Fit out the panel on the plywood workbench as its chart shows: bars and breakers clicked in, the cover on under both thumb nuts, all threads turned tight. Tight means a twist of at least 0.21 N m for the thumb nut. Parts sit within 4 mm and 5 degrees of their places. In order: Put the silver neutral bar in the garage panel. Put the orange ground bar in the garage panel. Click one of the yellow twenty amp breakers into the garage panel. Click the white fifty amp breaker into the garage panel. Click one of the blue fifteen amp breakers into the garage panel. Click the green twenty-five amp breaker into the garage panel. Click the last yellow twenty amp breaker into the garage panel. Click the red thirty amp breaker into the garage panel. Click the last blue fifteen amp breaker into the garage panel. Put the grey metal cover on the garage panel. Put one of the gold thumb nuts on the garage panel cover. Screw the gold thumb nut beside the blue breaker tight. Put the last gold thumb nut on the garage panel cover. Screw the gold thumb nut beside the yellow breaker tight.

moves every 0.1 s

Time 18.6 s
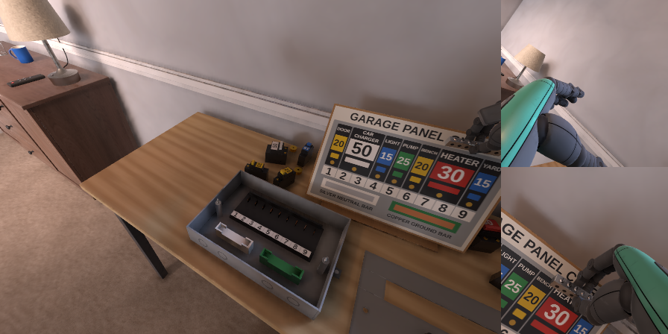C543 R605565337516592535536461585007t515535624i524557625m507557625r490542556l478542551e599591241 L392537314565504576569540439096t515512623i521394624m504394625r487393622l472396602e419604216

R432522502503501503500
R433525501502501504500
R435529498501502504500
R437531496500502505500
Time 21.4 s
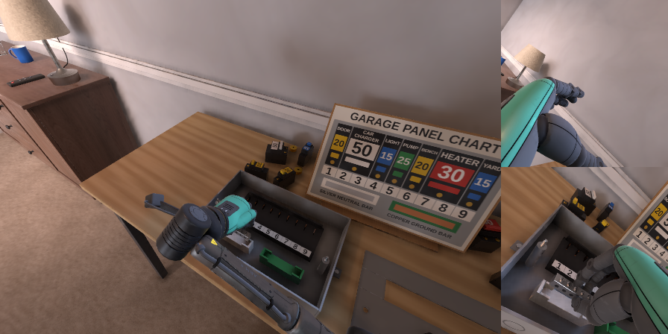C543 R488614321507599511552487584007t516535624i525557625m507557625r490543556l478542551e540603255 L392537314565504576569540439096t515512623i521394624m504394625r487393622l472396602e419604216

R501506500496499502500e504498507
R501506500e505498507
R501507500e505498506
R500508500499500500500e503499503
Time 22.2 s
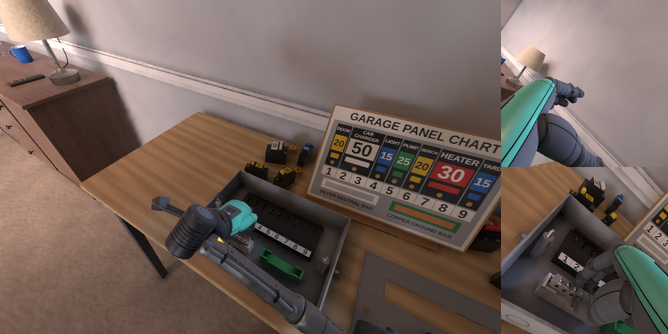C543 R488619321505600506552492585007t516534624i525556625m507556625r490543556l478542551e543602257 L392537314565504576569540439096t515512623i521394624m504394625r487393622l472396602e419604216

R500510500
R501507500
hold
hold
R501507500t502522491i497491497m499491496l500500501
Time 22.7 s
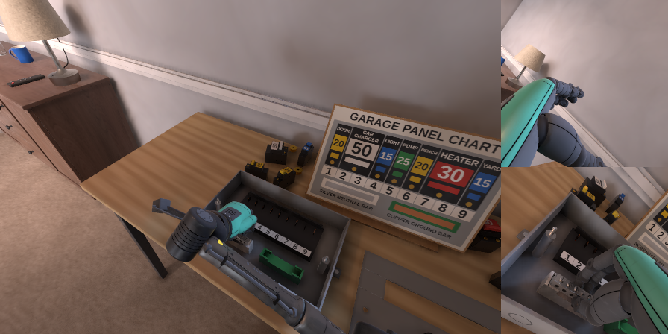C543 R488621321505600507552492585007t516534624i525556625m507556624r490543556l478542551e543603257 L392537314565504576569540440096t515512623i521394624m504394625r487393622l472396602e419604216

R501509500t504535482i496484493m498485492
R501512500t506542475i495480490m498481489
R502514500i495479490
R502516500t506541476l501500500
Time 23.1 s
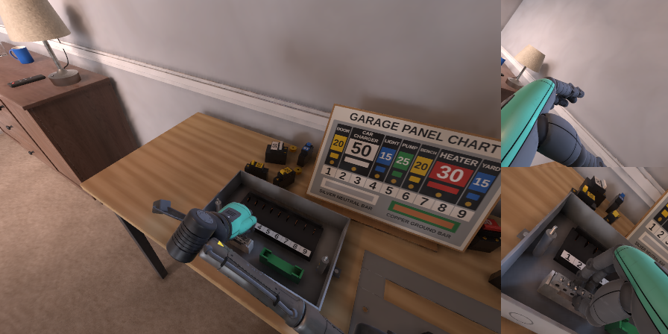C543 R487621321505600508552491585005t516536623i526556625m506556624r490543556l478542551e543603257 L392537314565504576569540440096t515512623i521394624m504394625r487393622l472396602e419604216

R501518501
R501518501
hold
R502512501
R502507501
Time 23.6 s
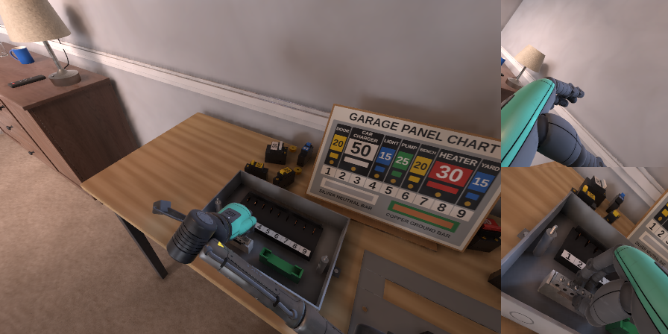C543 R487622321504600508552491585005t516536623i526556625m507556624r490543556l478542551e543603257 L392537314565504576569540440096t515512623i521394624m504394625r487393622l472396602e419604217

R502503501
R501500501
R501500501
hold
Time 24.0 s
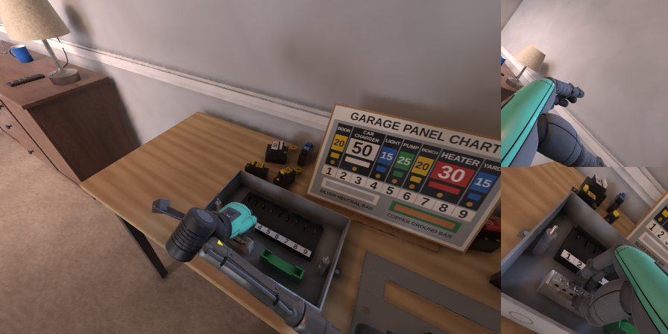C543 R488621320505600506552492585005t517536624i526556625m507556624r490543556l478542551e543603256 L392537314565504576569540439096t515512623i521394624m504394625r487393622l472396602e419604216

hold
hold
R501495501
R501490501
R501485501e500495510
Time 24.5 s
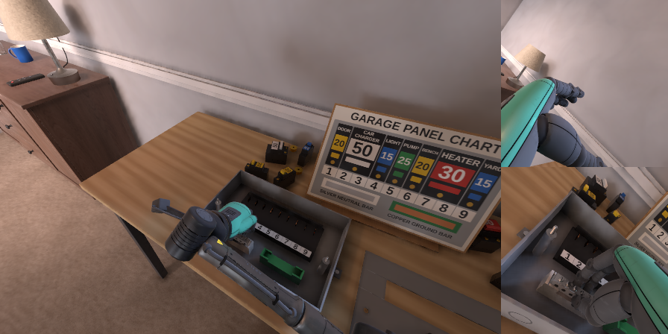C543 R488620320506600505552492585005t517535624i526556625m507556625r490543556l478542551e543603256 L392537314565504576569540439096t515512623i521394624m504394625r487393622l472396602e419604215

R501481501e501494514
R501488499e501495511
hold
hold
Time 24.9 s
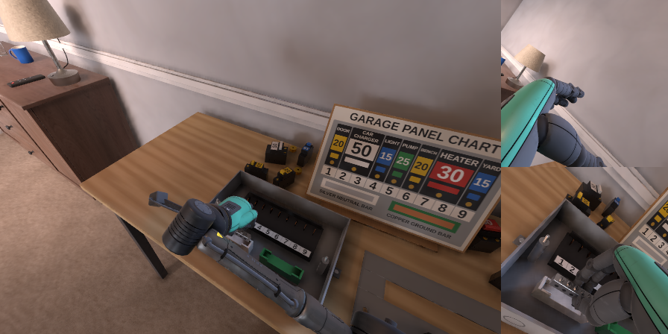C543 R488616321505600506552492585005t517536624i526556625m507556625r490543556l478542551e543601260 L392537314565504576569540440096t515512623i521394624m504394625r487393622l472396602e419604216

hold
hold
R500504500501500501500
R500507499
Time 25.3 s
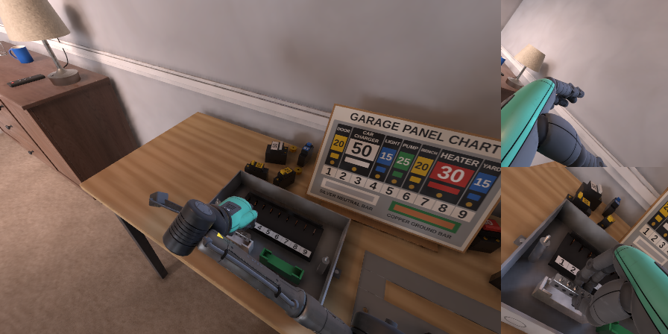C543 R488616321505600507552492585005t517536624i526556625m507556625r490543556l478542551e544601260 L392537314565504576569540439096t515512623i521394624m504394625r487393622l472396602e419604216

R500509499
R500508500
R500509500500501500500
R500509500
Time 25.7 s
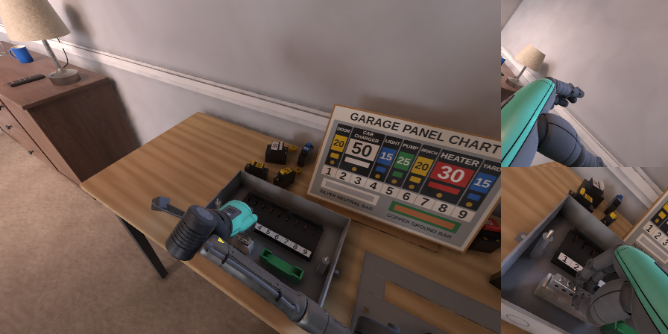C543 R488620321505600507552492585005t517536624i526556625m507556625r490543556l478542551e544602258 L392537314565504576569540439096t515512623i521394624m504394625r487393622l472396602e419604216

R500509500
R500508500
R500506500
hold
hold
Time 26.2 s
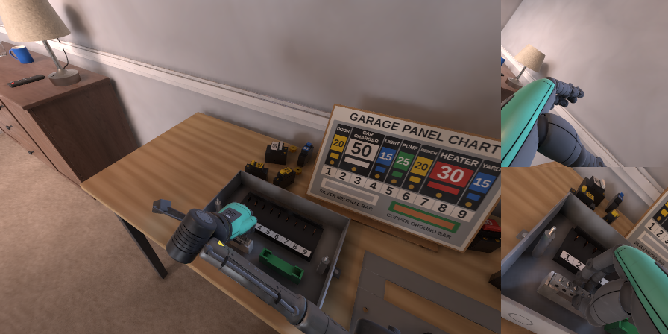C543 R488621321504600508553491585005t516536624i526556625m507556625r490543556l478542551e544602258 L392537314565504576569540440096t515512623i521394624m504394625r487393622l472396602e419604216

R500507500
R501509500
R501511500
R501514500
R501518500
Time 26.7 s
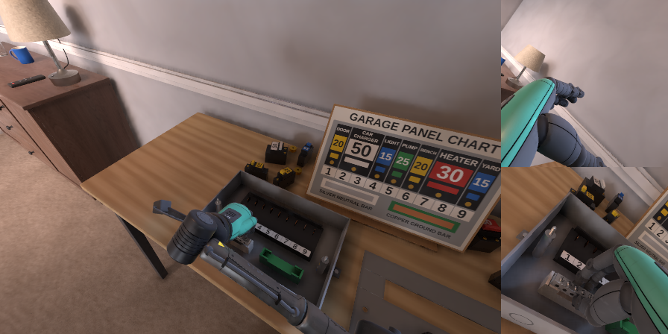C543 R487621321504600508553491585005t516536623i526556625m507556624r490543556l478542551e544603258 L392537314565504576569540440096t515512623i521394624m504394625r487393622l472396602e419604216

R501521500
R501520501
R501519501
R501513501
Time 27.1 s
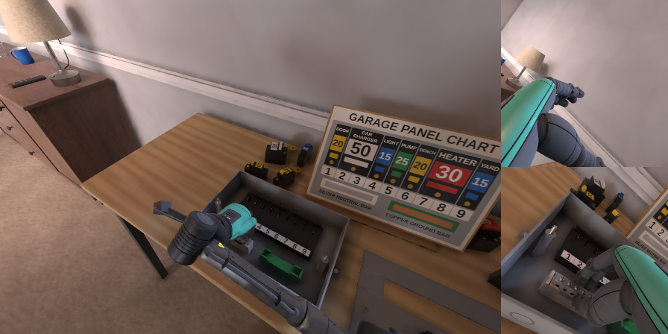C543 R487622322503600509553491584005t516536623i526556625m507556624r490543556l478542551e544603258 L392537314565503576569540440096t515512623i521394624m504394625r487393622l472396602e419604217

R501507501
R501503501
R501500501
R501500501
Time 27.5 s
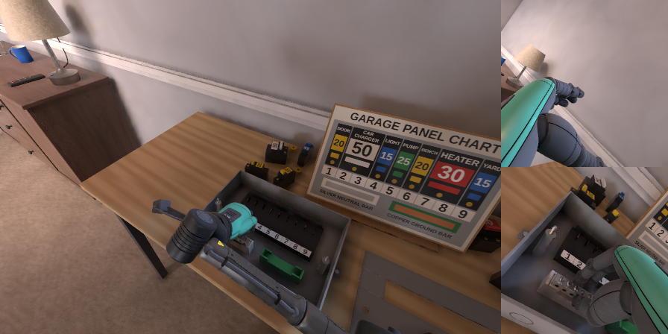C543 R488621321504600507553492585005t516536623i526556625m507556624r490543556l478542551e544603257 L392537314565504576569540439096t515512623i521394624m504394625r487393622l472396602e419604216

hold
hold
R501495501
R501490500
R501485501
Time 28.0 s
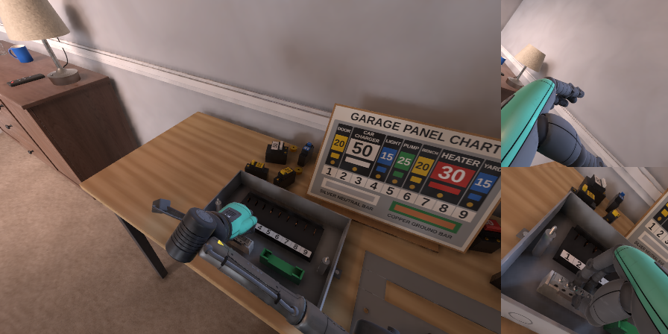C543 R488620320505600506552492585005t517536623i526556625m507556625r490543556l478542551e544602257 L392537314565504576569540439096t515512623i521394624m504394625r487393622l472396602e419604215

R501481500501500501500
R501489499
R500498499
hold
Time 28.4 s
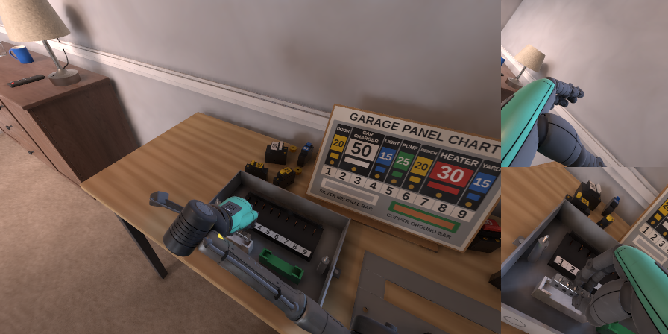C543 R488616321504600507552492585005t517536623i526556625m507556625r490543556l478542551e543602259 L392537314565504576569540440096t515512623i521394624m504394625r487393622l472396602e419604216

hold
hold
R500504500
R500508500501500500500
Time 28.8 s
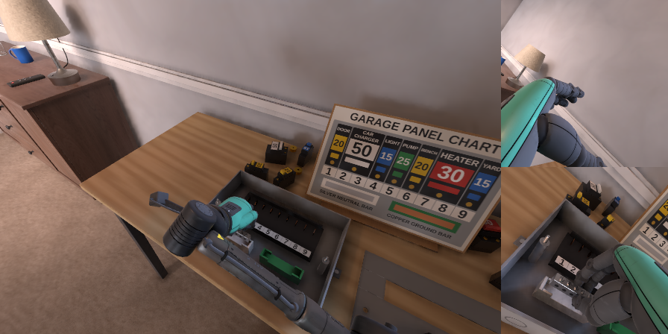C543 R488616321504600507552492585005t517536623i526556625m507556625r490543556l478542551e543602258 L392537314565504576569540439096t515512623i521394624m504394625r487393622l472396602e419604216

R500510500
R500509500e503500502
R500509500
R500509500
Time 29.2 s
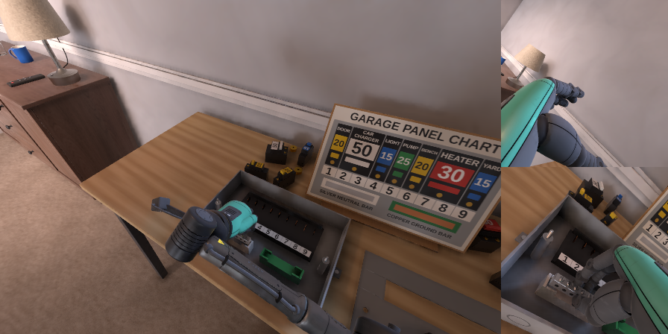C543 R488620321504600508552491585005t517536623i526556625m507556625r490543556l478542551e544602258 L392537314565504576569540439096t515512623i521394624m504394625r487393622l472396602e419604216

R500509500
R500508500
R500506500
hold
hold
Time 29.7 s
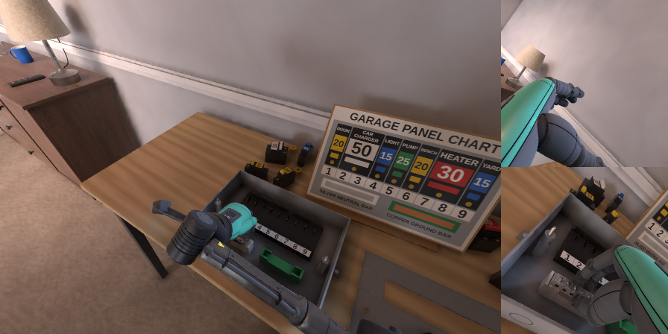C543 R487621321504600509552491585005t516536623i526556625m507556625r490543556l478542551e545603258 L392536314565504576569540440096t515512623i521394624m504394625r487393622l472396602e419604216

R500507501
R500509501
R500512500
R501515500
R501519500
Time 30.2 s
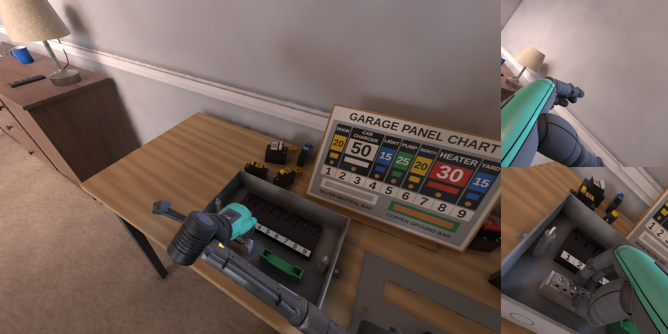C543 R487621321503600509553490585005t516536623i526556625m507556624r490543556l478542551e545603258 L392537314565504576569540440096t515512623i521394624m504394625r487393622l472396602e419604216

R501523501
R501523501
R501521501
R501515501
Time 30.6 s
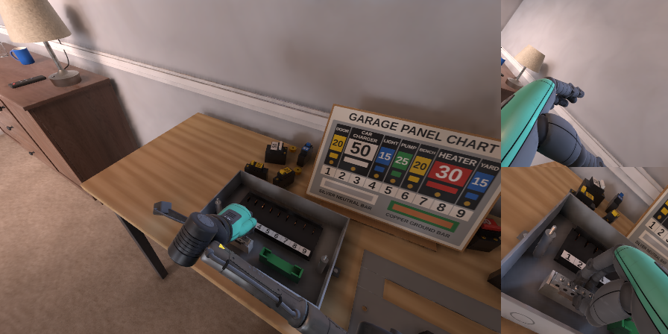C543 R487622322503599510553490584005t516536623i526556625m507556624r490543556l478542551e545603258 L392537314565503576569540440096t515512623i521394624m504394625r487393622l472396602e418604217

R501508501
R501504501
R501501501
R500501501
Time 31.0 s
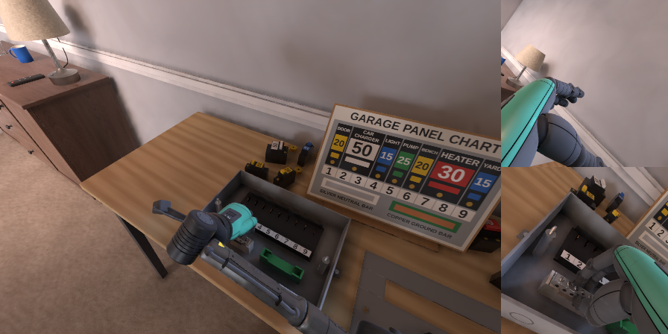C543 R488621321504600508552491585005t516536623i526556625m507556624r490543556l478542551e545603257 L392536314565504576569540439096t515512623i521394624m504394625r487393622l472396602e419604216

R500501501
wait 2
R501496501
R501491501
R500486501
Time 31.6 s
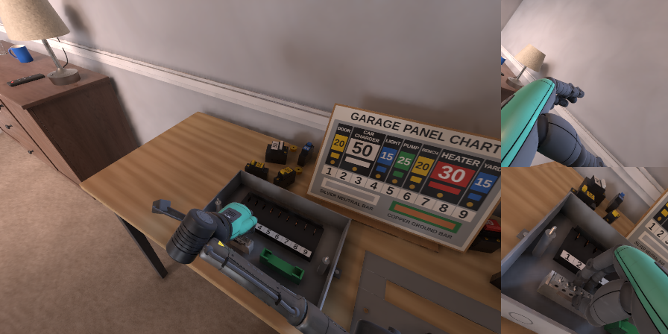C543 R488621320505600507552492585005t517536624i526556625m507556625r490543556l478542551e545603257 L392537314565504576569540439096t515512623i521394624m504394625r487393622l472396602e419604215

R500482500
R501486499
hold
hold
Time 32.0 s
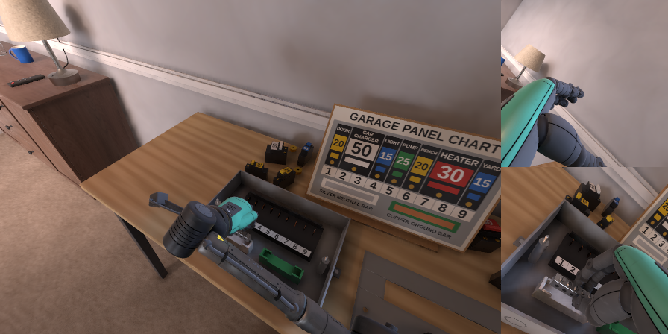C543 R488616321504600508552491585005t516536623i526556625m507556625r490543556l478542551e543602259 L392537314565504576569540440096t515512623i521394624m504394625r487393622l472396602e419604216

hold
hold
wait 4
R500504499
R500507499
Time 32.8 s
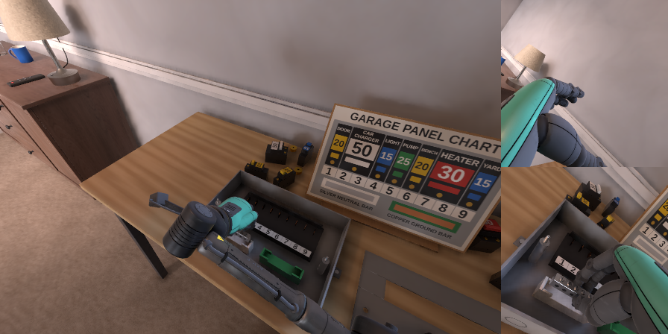C543 R488616321504600508552491585005t516536623i526556625m507556625r490543556l478542551e543602258 L392537314565504576569540439096t515512623i521394624m504394625r487393622l472396602e419604216

R500509500
R500509500
R500509500
R500509500e503500501
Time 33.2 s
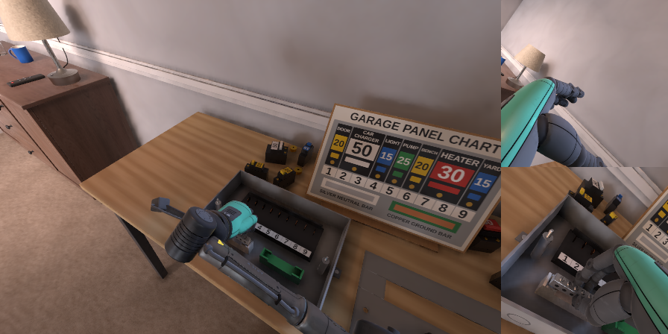C543 R488619320504600508552491585005t516536623i526556625m507556625r490543556l478542551e544603257 L392537314565504576569540439096t515512623i521394624m504394625r487393622l472396602e419604216

R500509500e503499502
R501508500
R501506500
hold
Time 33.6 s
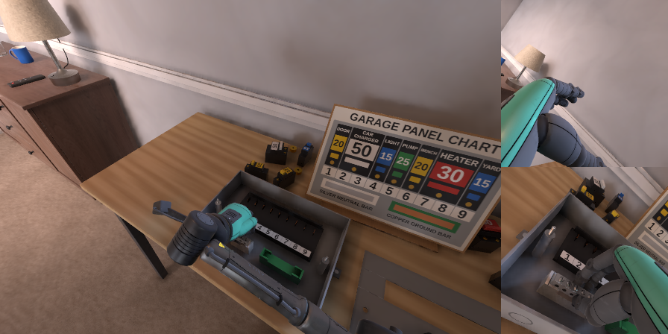C543 R488621321504600509552491585005t516536623i526556625m507556625r490543556l478542551e545603258 L392537314565504576569540440096t515512623i521394624m504394625r487393622l472396602e419604216

hold
R500508500
R500510500
R501512500
R501515500
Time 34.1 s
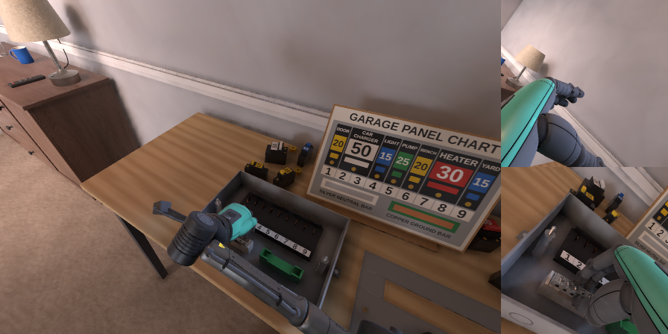C543 R487621321503600509552490585005t516536623i526556625m507556624r490543556l478542551e545603258 L392537314565504576569540440096t515512623i521394624m504394625r487393622l472396602e419604216

R501520500
R501524500
R501523500
R501522500
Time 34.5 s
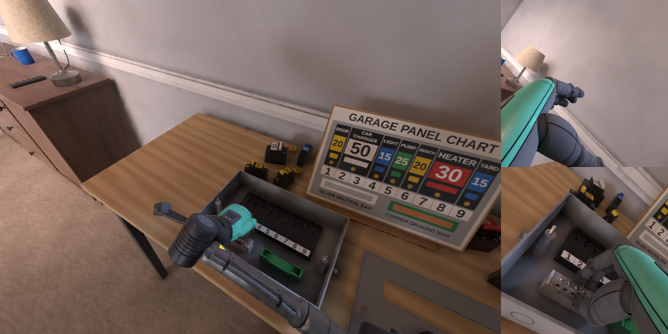C543 R487622322503599510553490584005t516536623i526556625m507557624r490543556l478542551e545603258 L392537314565503576569540440096t515512623i521394624m504394625r487393622l472396602e419604217

R501515501
R501508501
R501504500
R501501500
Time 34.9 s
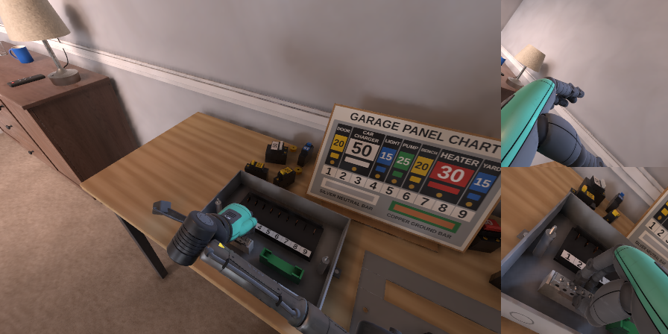C543 R488621320504600508552491585005t516536623i526556625m507557624r490543556l478542551e545603257 L392537314565504576569540439096t515512623i521394624m504394625r487393622l472396602e419604216

R501501500
hold
hold
hold
R501496500
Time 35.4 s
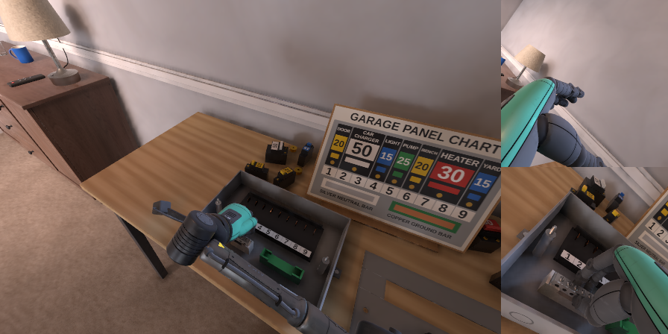C543 R488621320504600508552491585005t516536623i526556625m507557624r490543556l478542551e545603257 L392537314565504576569540440096t515512623i521394624m504394625r487393622l472396602e419604216

R501491500
R501486500
R501482500
R501486499
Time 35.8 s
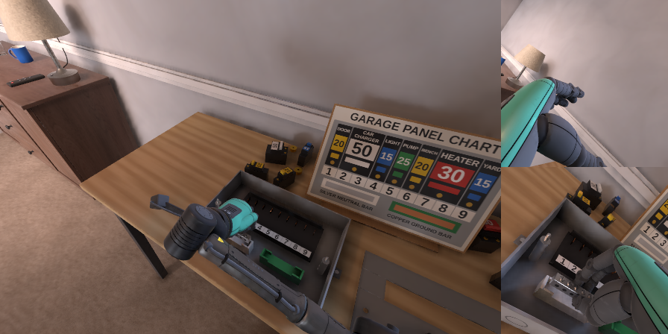C543 R488616321504600508552491585005t516536623i526556625m507557625r490543556l478542551e544602258 L392537314565504576569540440096t515512623i521394624m504394625r487393622l472396602e419604216

hold
hold
hold
hold
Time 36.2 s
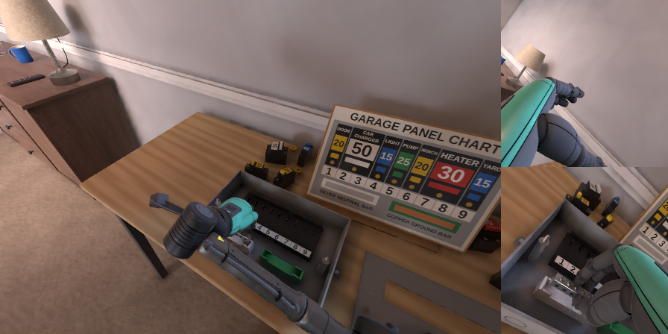C543 R488616320504600508552491585005t516536623i526556625m507557625r490543556l478542551e544602258 L392537314565504576569540439096t515512623i521394624m504394625r487393622l472396602e419604216

R499504500500501500500
R499507500
R499509501
R500509501501500500500
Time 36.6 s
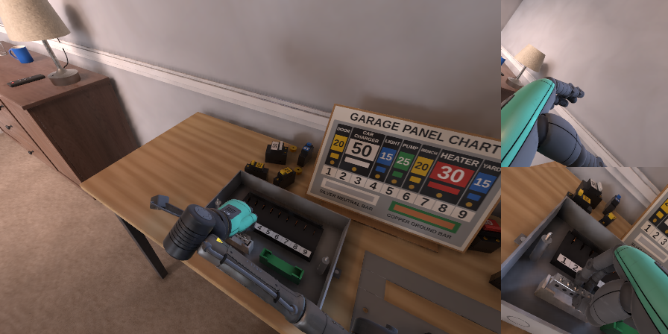C543 R487618321504600508553491584005t516536623i526556625m507557625r490543556l478542551e543602258 L392537314565504576569540439096t515512623i521394624m504394625r487393622l472396602e419604216

R500509500
R500509499
R500508500
R500508500
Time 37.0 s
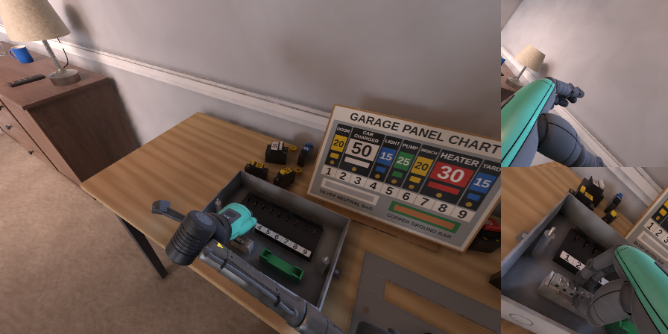C543 R487621321504600509553490584005t516536623i526556625m507557625r490543556l478542551e544603257 L392537314565504576569540440096t515512623i521394624m504394625r487393622l472396602e419604216

hold
hold
R500508501
R500511501
R501514500
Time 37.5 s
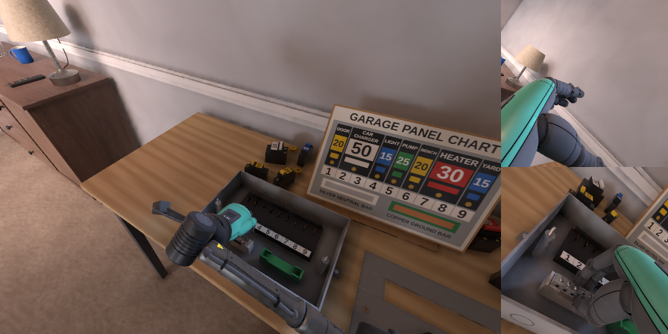C543 R487621321504599510553490584005t516536623i526556625m507556624r490543556l478542551e544603257 L392537314565504576569540440096t515512623i521394624m504394625r487393622l472396602e419604216

R501517501e503501501
R501519501
R501520501498500499500
R501520501
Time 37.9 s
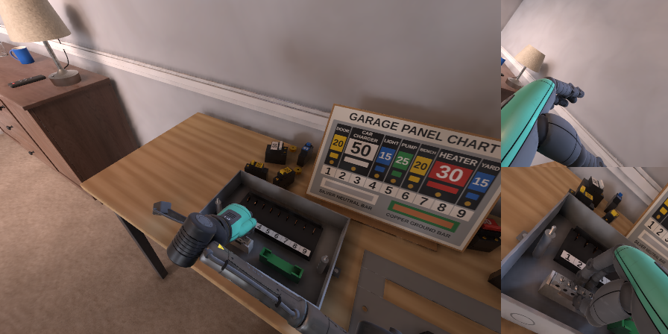C543 R487622322503599510553489584005t516536623i526556625m507556624r490543556l478542551e545603258 L392536314565503576569540440096t515512623i521394624m504394625r487393622l472396602e418604217

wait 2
R501515501
R501510501
R500506501
R500503501
